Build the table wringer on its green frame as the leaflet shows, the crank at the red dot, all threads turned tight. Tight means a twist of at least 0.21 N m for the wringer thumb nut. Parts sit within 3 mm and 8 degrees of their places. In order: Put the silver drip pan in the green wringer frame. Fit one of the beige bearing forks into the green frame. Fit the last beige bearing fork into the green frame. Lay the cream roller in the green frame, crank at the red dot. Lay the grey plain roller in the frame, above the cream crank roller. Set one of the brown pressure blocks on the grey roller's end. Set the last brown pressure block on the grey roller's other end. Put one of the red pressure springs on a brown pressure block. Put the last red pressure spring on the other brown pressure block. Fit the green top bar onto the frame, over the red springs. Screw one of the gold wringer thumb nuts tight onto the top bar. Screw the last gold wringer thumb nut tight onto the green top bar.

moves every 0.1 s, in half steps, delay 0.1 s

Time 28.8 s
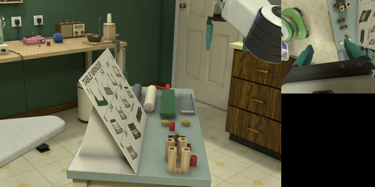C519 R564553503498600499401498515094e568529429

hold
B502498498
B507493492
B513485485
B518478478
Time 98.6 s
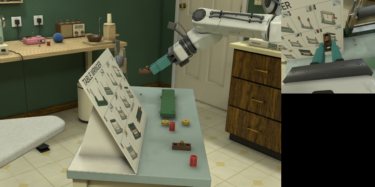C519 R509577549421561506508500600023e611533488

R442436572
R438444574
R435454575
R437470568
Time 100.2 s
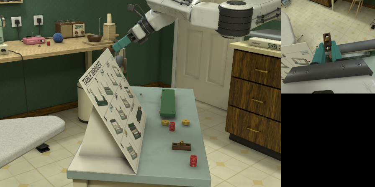C519 R477570583420560506508500600023e569531510

R501522498
R498534499
R498538499
R500534500
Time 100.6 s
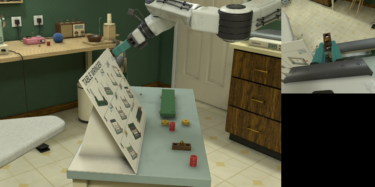C519 R476576583421560506508500600023e569535510

R501524498
R500518500
R500514500
hold
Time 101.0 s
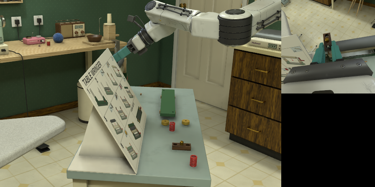C519 R476581582421560506508500600023e570538510

R500502500
hold
hold
R500510500
R500524500
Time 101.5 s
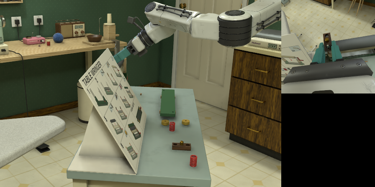C519 R476581582421560506508500600023e570538510

R500536500
R500538500e508532503
R500532500
R500522500500500500512
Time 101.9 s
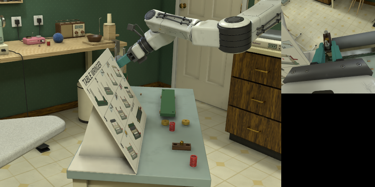C519 R476589582421560506508500600023e571543511

hold
R500504500
hold
R502500501
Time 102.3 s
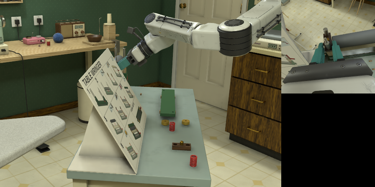C519 R476591582420560506508500600034e571545511

hold
hold
hold
R513490499
R527480496
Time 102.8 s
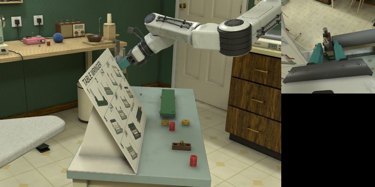C519 R476591582421560506508500600035e571545511

R546464487
R562456474500500500507
R572460451
R574472434
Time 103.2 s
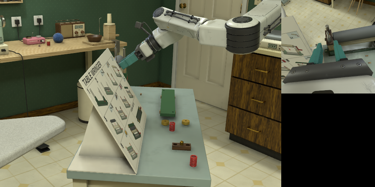C519 R486584580420560506508500600035e577542506

R573488421
R567500415e610486445
R562514412
R558524411
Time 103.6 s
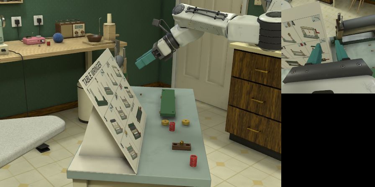C519 R501581564420560506508500600042e597537493

R556532410
R553536411
R550538411e601486487
R549542413e590484494
